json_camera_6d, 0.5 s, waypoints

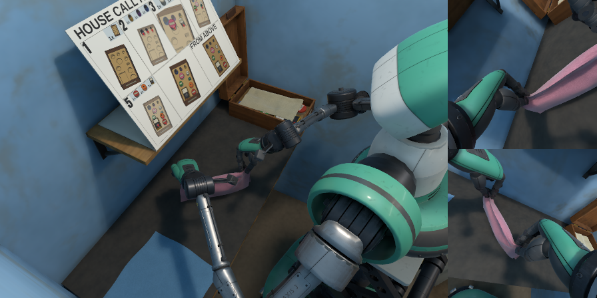R 69 63 974, -8 75 66, -76 -48 45, 0, tips 16 37 125, 25 52 126, 7 51 125, -10 43 56, -22 42 51. L -118 103 958, -23 51 83, 24 86 -46, 0, tips 14 -38 126, 24 -50 125, 6 -52 126, -10 -43 56, -22 -42 51. Base. Camera 912, -3 -65 -76
{"right": {"position": [0.069, 0.063, 0.974], "rotation": [-0.649, 0.459, -0.607, -0.756, -0.478, 0.447], "gripper": 0.000, "thumb": [0.016, 0.037, 0.125], "index": [0.025, 0.052, 0.126], "middle": [0.007, 0.051, 0.125], "ring": [-0.010, 0.043, 0.056], "little": [-0.022, 0.042, 0.051]}, "left": {"position": [-0.118, 0.103, 0.958], "rotation": [0.943, -0.089, 0.320, 0.236, 0.857, -0.457], "gripper": 0.000, "thumb": [0.014, -0.038, 0.126], "index": [0.024, -0.050, 0.125], "middle": [0.006, -0.052, 0.126], "ring": [-0.010, -0.043, 0.056], "little": [-0.022, -0.042, 0.051]}, "base": [0.000, 0.000, 0.000]}

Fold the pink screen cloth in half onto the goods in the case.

{"right": {"position": [0.069, 0.063, 0.974], "rotation": [-0.646, 0.461, -0.608, -0.758, -0.475, 0.446], "gripper": 0.000, "thumb": [0.017, 0.057, 0.118], "index": [0.021, 0.041, 0.122], "middle": [0.006, 0.043, 0.121], "ring": [-0.010, 0.043, 0.056], "little": [-0.021, 0.042, 0.051]}, "left": {"position": [-0.119, 0.104, 0.957], "rotation": [0.942, -0.090, 0.322, 0.238, 0.857, -0.457], "gripper": 0.000, "thumb": [0.017, -0.062, 0.117], "index": [0.021, -0.040, 0.121], "middle": [0.005, -0.042, 0.121], "ring": [-0.010, -0.043, 0.056], "little": [-0.021, -0.041, 0.052]}, "base": [0.000, 0.000, 0.000]}
